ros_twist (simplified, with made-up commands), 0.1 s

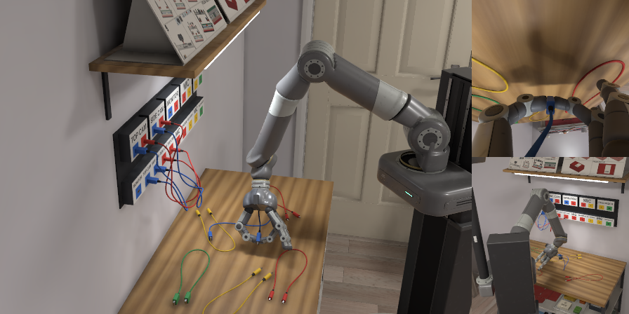R 519 -168 822, 24 50 -83, -80 59 12, 6, tips 0 -16 156, 30 95 177, 0 13 160, -30 94 176. Base. Camera 1164 1232 1852, -34 -84 -42, -93 37 1

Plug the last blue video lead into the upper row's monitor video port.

twist: {linear: {x: 0.017, y: 0.015, z: -0.006}, angular: {x: 0.00, y: 0.00, z: 0.00}}
gripper: {position: 0.000}
thumb: {thumb_x: 0.000, thumb_y: 0.000, thumb_z: 0.000}
index: {index_x: 0.000, index_y: 0.000, index_z: 0.000}
middle: {middle_x: 0.000, middle_y: 0.016, middle_z: 0.006}
ring: {ring_x: 0.000, ring_y: 0.000, ring_z: 0.000}
cmd_vel: {linear: {x: 0.000, y: 0.000}, angular: {z: 0.00}}
